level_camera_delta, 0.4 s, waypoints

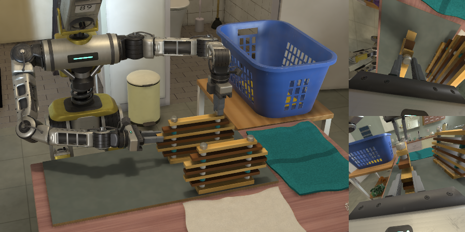R -50 982 1608, 95 11 29, 29 0 -96, 27. L 169 904 1672, 0 100 0, 35 0 -94, 25. Base. Camera 1112, 0 49 87, 100 -1 0

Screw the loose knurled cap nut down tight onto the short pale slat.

R500500500500500500496 L500500500500602500496
